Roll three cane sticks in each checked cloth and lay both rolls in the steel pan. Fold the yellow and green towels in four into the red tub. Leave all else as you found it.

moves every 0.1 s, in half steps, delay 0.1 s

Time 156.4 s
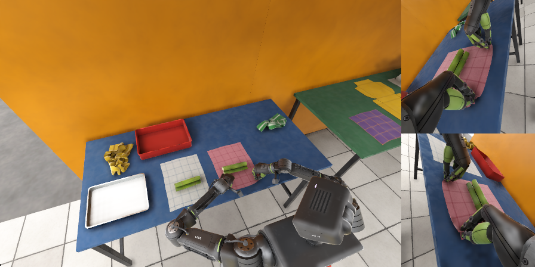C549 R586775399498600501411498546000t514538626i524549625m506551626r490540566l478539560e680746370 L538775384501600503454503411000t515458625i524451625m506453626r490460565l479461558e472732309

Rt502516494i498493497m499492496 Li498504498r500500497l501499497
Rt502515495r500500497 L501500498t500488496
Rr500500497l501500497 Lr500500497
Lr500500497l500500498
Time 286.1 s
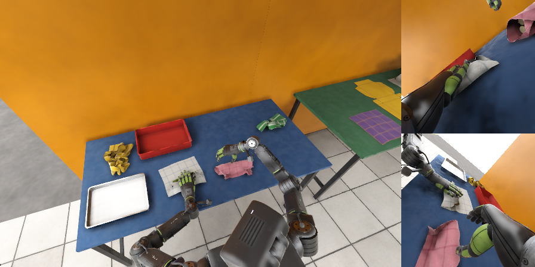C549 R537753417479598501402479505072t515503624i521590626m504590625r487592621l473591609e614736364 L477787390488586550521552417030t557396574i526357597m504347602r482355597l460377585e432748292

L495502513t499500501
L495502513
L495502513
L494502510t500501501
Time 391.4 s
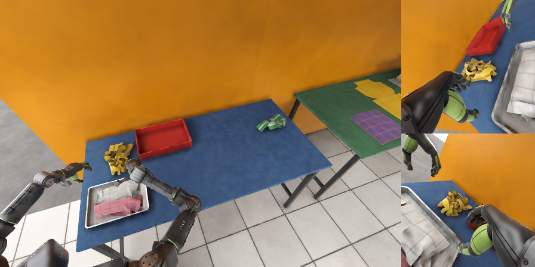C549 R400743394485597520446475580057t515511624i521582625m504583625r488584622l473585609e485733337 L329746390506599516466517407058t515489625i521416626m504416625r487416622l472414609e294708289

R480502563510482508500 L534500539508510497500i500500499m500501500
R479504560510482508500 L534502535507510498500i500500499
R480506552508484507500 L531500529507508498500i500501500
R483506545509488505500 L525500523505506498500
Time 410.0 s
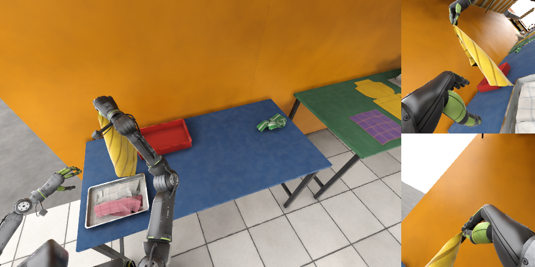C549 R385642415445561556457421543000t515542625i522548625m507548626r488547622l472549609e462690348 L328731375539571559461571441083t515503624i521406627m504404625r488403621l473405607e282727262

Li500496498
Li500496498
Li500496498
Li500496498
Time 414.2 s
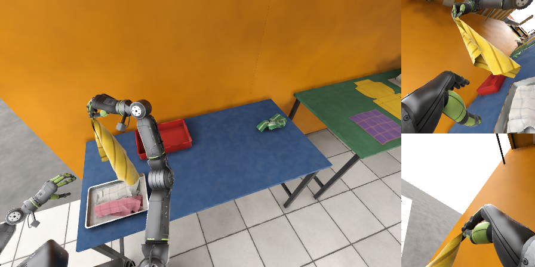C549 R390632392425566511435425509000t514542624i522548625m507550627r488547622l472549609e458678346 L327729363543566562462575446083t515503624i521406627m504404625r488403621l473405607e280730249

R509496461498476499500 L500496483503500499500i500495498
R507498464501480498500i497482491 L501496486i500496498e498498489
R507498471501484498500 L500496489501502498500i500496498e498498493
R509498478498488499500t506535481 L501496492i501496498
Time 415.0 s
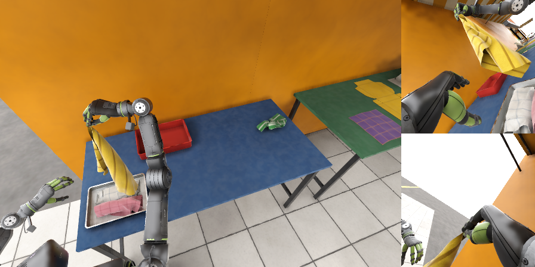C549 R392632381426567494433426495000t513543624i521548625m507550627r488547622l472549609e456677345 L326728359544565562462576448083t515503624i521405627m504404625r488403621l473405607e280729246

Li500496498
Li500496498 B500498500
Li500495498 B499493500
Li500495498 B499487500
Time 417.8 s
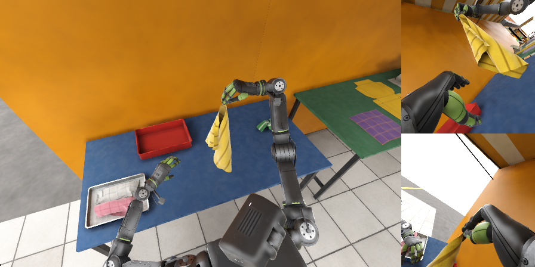C549 R532632413426567493434426494000t513543624i521548625m507550627r488547622l472549609e599677379 L467728390544565562463576447083t515503624i521405627m504404625r488403621l473405607e424729277

Li500496498 B496455501
Li500496498 B496460500
Li500496498 B497465500
Li500496498 B498471501
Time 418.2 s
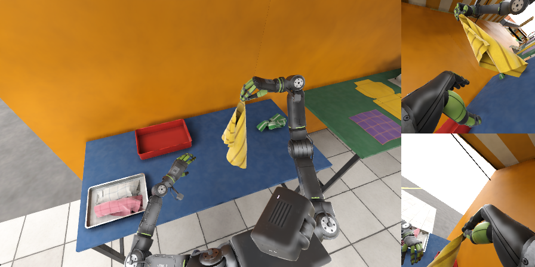C549 R549632417426567493434425494000t513543624i521548625m507550627r488547622l472549609e613677382 L483728394544565562463576447083t515503624i521405627m504404625r488403621l473405607e438729280

Li500496498 B498476501
Li500496498 B498483500
Li500496498 B499489500
Li501495498
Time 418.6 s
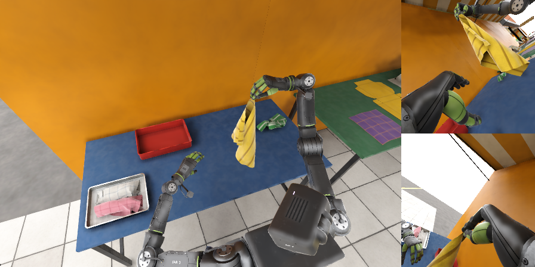C549 R560632420426567493434425494000t513543624i521548625m507550627r488547622l472549609e625677385 L494728396543565562463576447083t515503624i521406627m504404625r488403621l473405607e449729283

Li501495498
Li501495498
Li500496498
Li500496498
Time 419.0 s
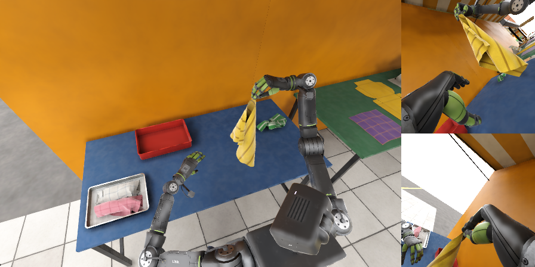C549 R560632420426567493433426494000t513543624i521548625m507550627r488547622l472549609e625677385 L494729396544565563463576447083t515503624i521405627m504404625r488403621l473405607e449729283

Li500496498
Li500496498
Li500496498
Li500496498
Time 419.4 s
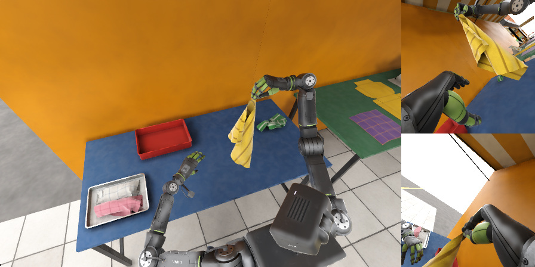C549 R560632420426567493433426494000t513543624i521548625m507550627r488547622l472549609e625677385 L494728396544565563463576447083t515503624i521405627m504404625r488403621l473405607e449729283

Li500496498
Li500495498
Li500495498
Li500495498
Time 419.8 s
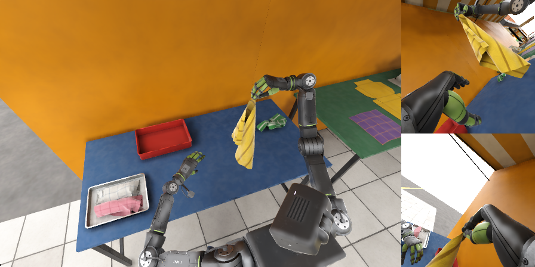C549 R560632420426567493433426494000t513543624i521548625m507550627r488547622l472549609e625677385 L494728396544565563463576447083t515503624i521405627m504404625r488403621l473405607e449729283

hold
Li501496498
Li501496498
Li501496498
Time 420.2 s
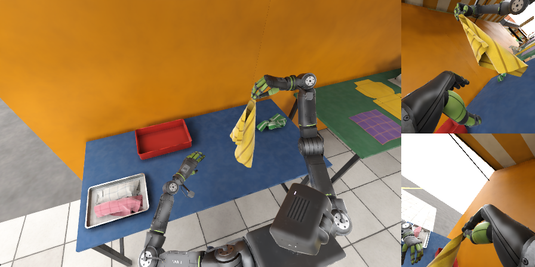C549 R560632420426567493433426494000t513543624i521548625m507550627r488547622l472549609e625677385 L494728396544565563463576447083t515503624i521405627m504404625r488403621l473405607e449729283

Li500496498
Li500496498
Li500496498
Li500496498
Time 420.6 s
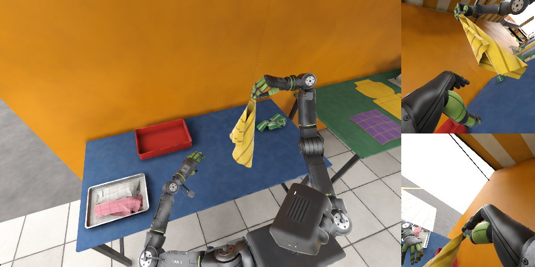C549 R560632420426567493433426494000t513543624i521548625m507550627r488547622l472549609e625677385 L494728396544565563463576447083t515503624i521405627m504404625r488403621l473405607e449729283

Li500496498
Li500496498
Li500496498
Li500495498
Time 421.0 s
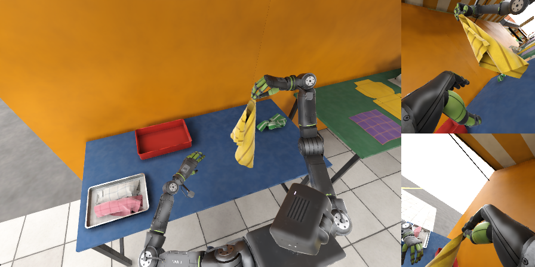C549 R560632420426567493433426494000t513543624i521548625m507550627r488547622l472549609e625677385 L494728396544565563463576447083t515503624i521406627m504404625r488403621l473405607e449729283

Li500495498
Li500495498
Li501496498
Li501496498
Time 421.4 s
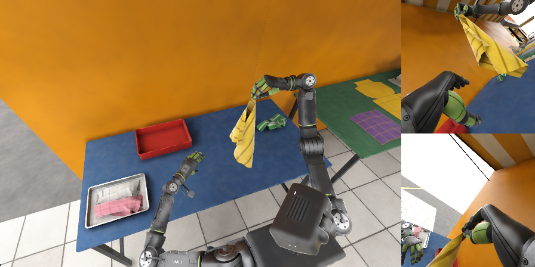C549 R560632420426567493433426494000t513543624i521548625m507550627r488547622l472549609e625677385 L494728396544565563463576447083t515503624i521405627m504404625r488403621l473405607e449729283

Li501496498
Li500496498
Li500496498
Li500496498
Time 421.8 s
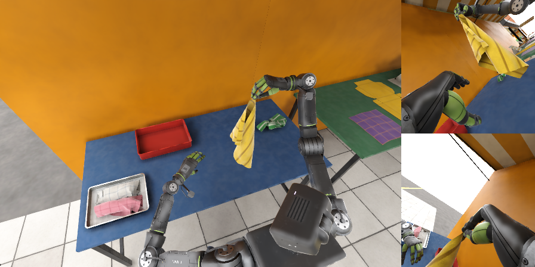C549 R560632420426567493433426494000t513543624i521548625m507550627r488547622l472549609e625677385 L494728396544565563463576447083t515503624i521405627m504404625r488403621l473405607e449729283

Li500496498
Li500495498
Li500495498
Li500495498
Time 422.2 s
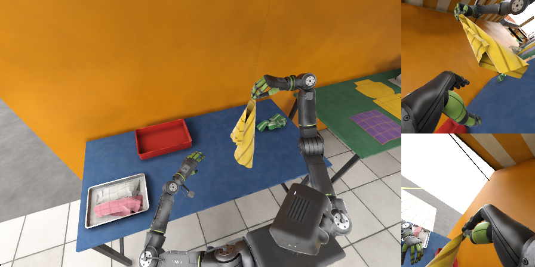C549 R560632420426567493433426494000t513543624i521548625m507550627r488547622l472549609e625677385 L494728396544565563463576447083t515503624i521405627m504404625r488403621l473405607e449729283

Li500496498
Li500496498
Li500496498
Li501496498
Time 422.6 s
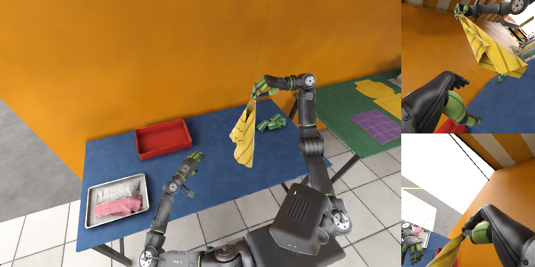C549 R560632420426567493433426494000t513543624i521548625m507550627r488547622l472549609e625677385 L494728396544565563463576447083t515503624i521405627m504404625r488403621l473405607e449729283

Li501496498
Li501496498
Li500496498
Li500496498
Li500496498
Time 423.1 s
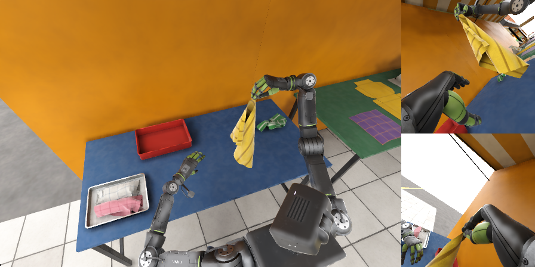C549 R560632420426567493433426494000t513543624i521548625m507550627r488547622l472549609e625677385 L494728396544565563463576447083t515503624i521405627m504404625r488403621l473405607e449729283

Li500495498
Li500495498
Li500495498
Li500496498
L503496499498500499500t500491500i500498498m500507500r500508500l500506502
L503490499493500495500t500487500i500503498m500512500r500513500l500510502
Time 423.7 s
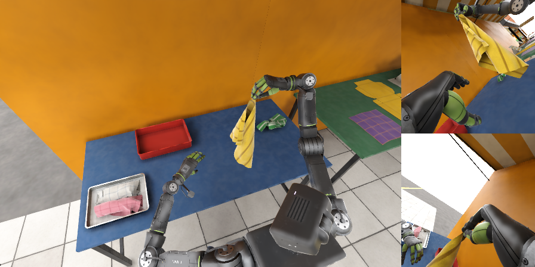C549 R560632420426567493433426494000t513543624i521548625m507550627r488547622l472549609e625677385 L494728396544565562463576447083t515503624i521405627m504404625r488404621l473405607e449729283

L503484499488498493500m500512500l500505502
L504476500480498490500t500495500i500507499m500505500r500505500l499502500
L508470501475498486500i501500500r500501500
L510468502474496484500t500490500i500504501m500503500r500501500
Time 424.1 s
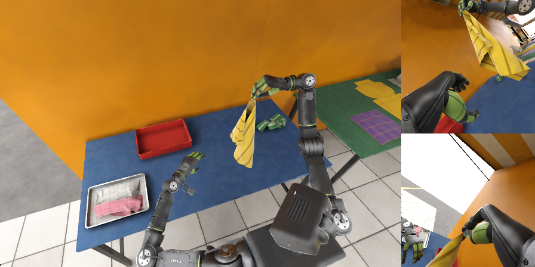C549 R560632420426567493433426494000t513543624i521548625m507550627r488547622l472549609e625677385 L495726396547568557468573440063t515491624i521409625m504416625r488416621l473414610e448725284

L509468504474496484500t500498500i500505500m500501500l500500499
L512468502472496485500i500503500m500501500
L516470504472496485500t500504500i500502499
L517470505472496485500t500501500m500501500
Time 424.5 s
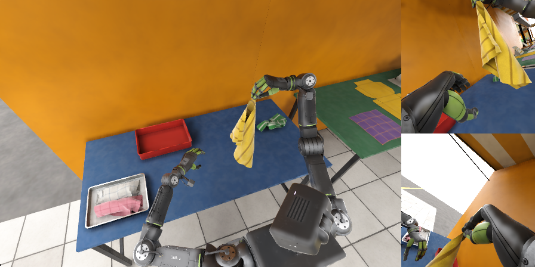C549 R560632420426567493433426494000t513543624i521548625m507550627r488547622l472549609e625677385 L497719397554572544478562425057t515487624i521414626m504417625r488416621l472415609e446717288

L519470505472496483500t500501500i500504500m501500500
L519470505474496484500i500503500m501500500
L519472505473498485500m500499500
L521472506473496485500m499500500e505472532
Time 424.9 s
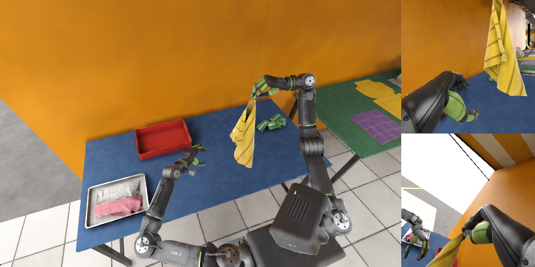C549 R560632420426567493433426494000t513543624i521548625m507550627r488547622l472549609e625677385 L501713398563572529488546412057t515489624i521417625m505417625r488416621l473414609e447711295

L523472507474496484500
L523470507476498478500
L527472508480498475500
L533472509482498476500
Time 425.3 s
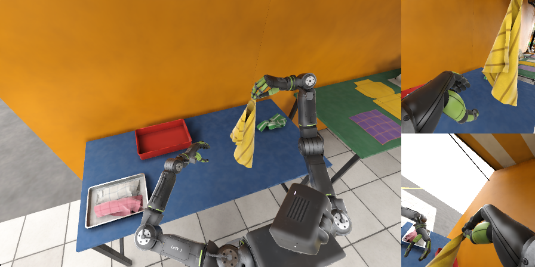C549 R560632420426567493433426494000t513543624i521548625m507550627r488547622l472549609e625677385 L505708399571568518494531405057t515489624i521417625m504417625r488416621l473414609e448707299

L539472509482500474500
L543472510482498474500
L546472514484498475500
L549472513484498475500
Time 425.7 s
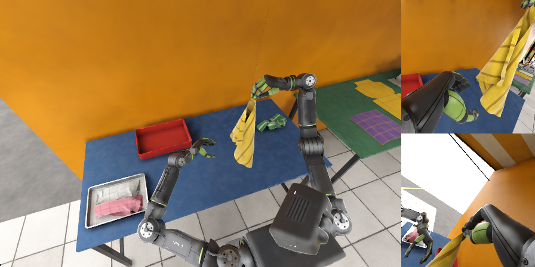C549 R560632420426567493433426494000t513543624i521548625m507550627r488547622l472549609e625677385 L514701401583554510500518402057t515489624i521417625m504417625r488416621l473414609e450707305

L551474513482498474500
L547478512485500477500e514494529
L541482510488500480500e513492527
L531486508491498486500
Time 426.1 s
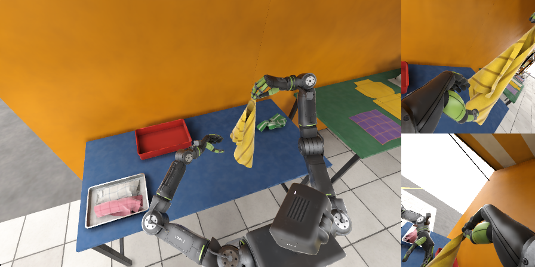C549 R560632420426567493433426494000t513543624i521548625m507550627r488547622l472549609e625677385 L524696404592538505503505400057t515489624i521417625m504417625r488416621l473414609e453706312

L524492505493498491500
L513492501498500495500
hold
hold
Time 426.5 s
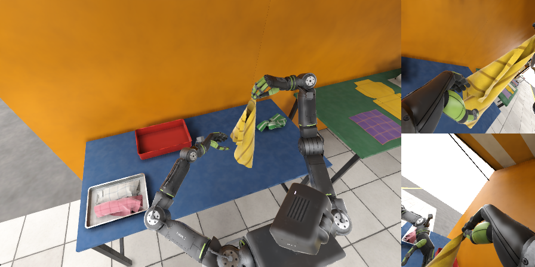C549 R560632420426567493434426494000t513543624i521548625m507550627r488547622l472549609e625677385 L529694406595531504504500400057t515489624i521417625m504417625r488416621l473414609e454705315

hold
Lt500499500i500501500m500501500r500501500l500502500
L507500498t500495500i500505500m500505500r500505500l500506500
L515502499l500506500
L525502501t500495500i500505500m500505500r500505500l500506500
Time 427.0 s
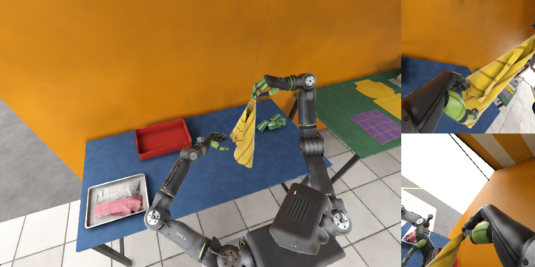C549 R560632420426567493433426494000t513543624i521548625m507550627r488547622l472549609e625677385 L531694406595531504504500400050t515486624i521421625m504421625r488420621l473419609e455705315

L532504502t500496500i500505500m500505500r500505500l500504500
L536506501t500496500
L536506501i500502500m500501500
L534506500t501487498i500506499m500503499
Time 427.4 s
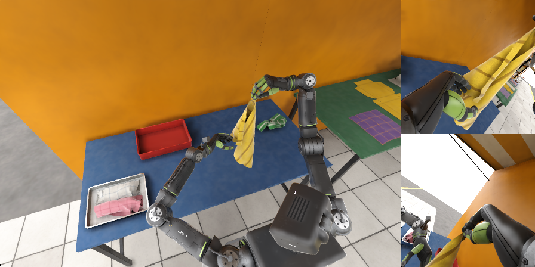C549 R560632420426567493433426494000t513543624i521548625m507550627r488547622l472549609e625677385 L537695407595531504504500400042t515482624i521425625m504425625r488425621l473423609e456705317

L533506502t500497500i500502500m500502500
L530504501t500491498i500506499m500504499
L525502501t499506501i500498500m500499500
L520502499
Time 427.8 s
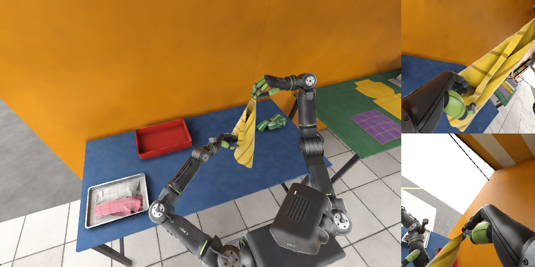C549 R560632420426567493433426494000t513543624i521548625m507550627r488547622l472549609e625677385 L543697408595531504504500400030t515474623i521430625m504428625r488425621l473423609e458704320

L513500499i500496501
L507500498
hold
hold
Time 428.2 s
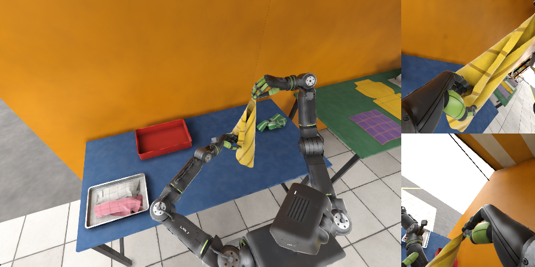C549 R560632420426567493434426494000t513543624i521548625m507550627r488547622l472549609e625677385 L546697408595531504504500400040t515480624i521426626m504426625r488425621l473423609e459703322

hold
hold
hold
L499498497
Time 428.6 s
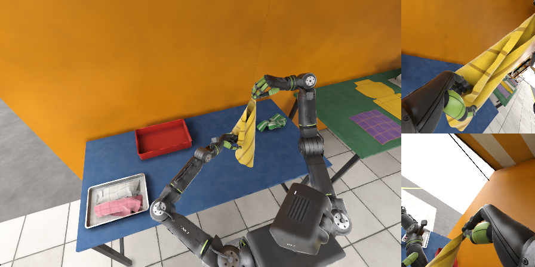C549 R560632420426567493434426494000t513543624i521548625m507550627r488547622l472549609e625677385 L546697408595531504504500400040t515480624i521426626m504426625r488425621l473423609e459703322

hold
hold
hold
Lt500495500i500506500m500504501r500505500l500506500
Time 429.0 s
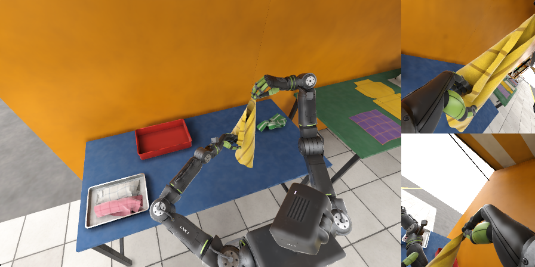C549 R560632420426567493434426494000t513543624i521548625m507550627r488547622l472549609e625677385 L546697408595531504504500400040t515480624i521426626m504426625r488425621l473423609e459703322

hold
Lt500495500i500506500m500505500l500506500
Lt500496500i500506500m500506500r500505500l500505500
Lt500496500i500506500m500506500r500505500l500505500
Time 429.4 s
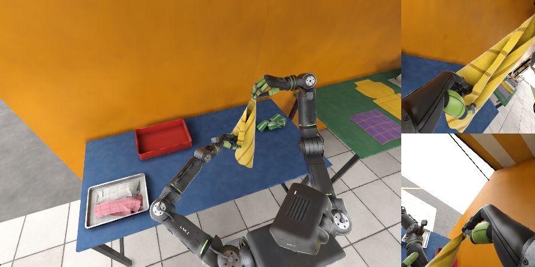C549 R560632420426567493434426494000t513543624i521548625m507550627r488547622l472549609e625677385 L546697408595531504504500400028t515475624i521433626m504431625r488430621l472430609e459703322

Lt500496500i500506500m500505500l500505500
Lt500496500i500506500m500506500r500505500l500505500
Lt500496500i500506500m500506500r500505500l500505500
Lt500496500i500506500m500506500l500505500
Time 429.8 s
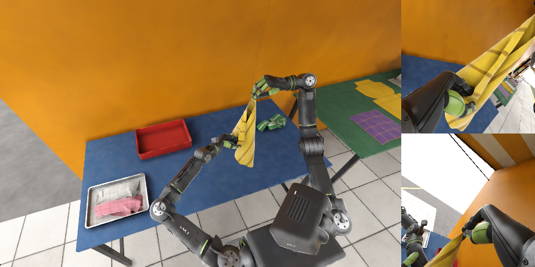C549 R560632420426567493434426494000t513543624i521548625m507550627r488547622l472549609e625677385 L546697408595531504504500400018t515471624i521439626m504437626r488436621l472436609e459703322

Lt500496500i500506500m500506500r500505500l500505500
Lt500495500i500506500m500506500r500505500l500505500
Lt500495500i500507500m500506500l500505500
Lt500495500i500507499m500506500r500505500l500505500
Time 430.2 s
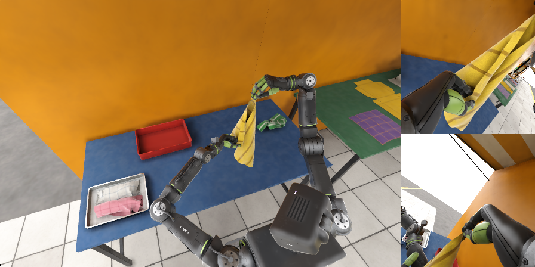C549 R560632420426567493434426494000t513543624i521548625m507550627r488547622l472549609e625677385 L546697408595531504504500400006t515466624i521446626m504445626r488442622l472442609e459703322

Lt500495500i500506498m500506499r500505500l500505500
Lt500495500m500506500r500505500l500505500
Lt500493500r500505500l500505500
Lt500492500r500505500
